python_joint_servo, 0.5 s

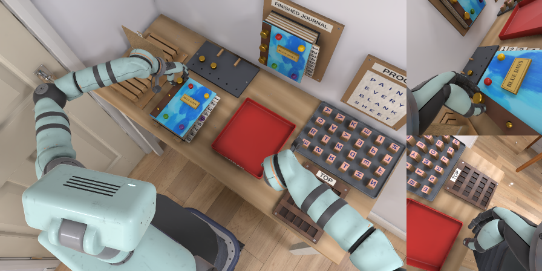R joints 104 79 -89 133 -102 82 -17, 391 -157 168, 28 65 -71, -28 -65 -70, 19, tips 12 24 104, 20 55 105, 5 56 105. L joints 52 70 -47 102 84 -63 39, 547 276 65, -1 1 -100, -92 39 2, 26, tips 13 -20 105, 20 -59 106, 5 -59 105. Torso joints 242. Base. Camera 163 -223 1029, 24 29 -92, 54 -83 -12
right.servo_j([1.820, 1.381, -1.551, 2.317, -1.776, 1.428, -0.297])
right.gripper.move(0.019)
right.move_thumb(0.012, 0.024, 0.104)
right.move_index(0.020, 0.055, 0.105)
right.move_middle(0.005, 0.056, 0.105)
left.servo_j([0.908, 1.227, -0.816, 1.786, 1.465, -1.107, 0.675])
left.gripper.move(0.026)
left.move_thumb(0.013, -0.020, 0.105)
left.move_index(0.020, -0.059, 0.106)
left.move_middle(0.005, -0.059, 0.105)
torso.move(0.242)
base.move(0.000, 0.000, 0.000)

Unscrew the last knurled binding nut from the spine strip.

right.servo_j([1.820, 1.382, -1.551, 2.318, -1.777, 1.427, -0.296])
right.gripper.move(0.020)
right.move_thumb(0.012, 0.023, 0.104)
right.move_index(0.020, 0.056, 0.106)
left.servo_j([1.031, 1.020, -0.754, 1.249, 2.371, -1.632, -0.721])
left.move_thumb(0.013, -0.021, 0.105)
left.move_middle(0.005, -0.060, 0.105)
